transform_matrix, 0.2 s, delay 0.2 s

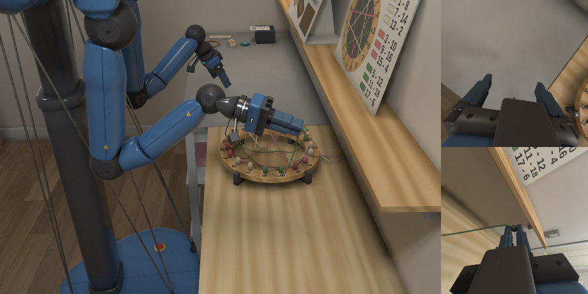R 493 -303 1067, 89 -39 -22, 9 -33 94, 13. L 388 403 903, 42 20 -89, 37 -93 -3, 94. Base. Camera 215 -1175 1578, 9 84 -53, 99 -12 -2
right matrix: 0.443 0.091 0.892 0.493 0.858 -0.331 -0.392 -0.303 0.259 0.939 -0.225 1.067; gripper: 0.013
left matrix: 0.829 0.367 0.421 0.388 0.312 -0.930 0.196 0.403 0.463 -0.031 -0.886 0.903; gripper: 0.094
base: 0.000 0.000 0.000

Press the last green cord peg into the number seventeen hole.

right matrix: 0.064 -0.172 0.983 0.464 0.816 -0.558 -0.151 -0.225 0.575 0.812 0.104 1.106; gripper: 0.000
left matrix: 0.829 0.367 0.421 0.388 0.312 -0.930 0.196 0.403 0.464 -0.031 -0.886 0.904
